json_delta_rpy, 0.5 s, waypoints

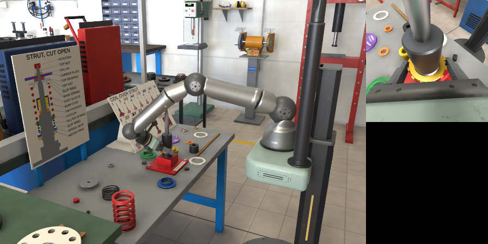R 551 97 811, -44 -68 -59, -84 55 0, 81. Base. Camera -172 1387 1483, 42 -84 -34, -90 -44 -1

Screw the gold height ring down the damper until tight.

{"arm": {"position": {"x": -0.6, "y": 0.4, "z": -1.0}, "rotation": {"roll": 0.0, "pitch": 0.0, "yaw": -1.6}, "grip": 0.87}, "base": {"forward": 0.0, "left": 0.2, "turn_left": 0.0}}
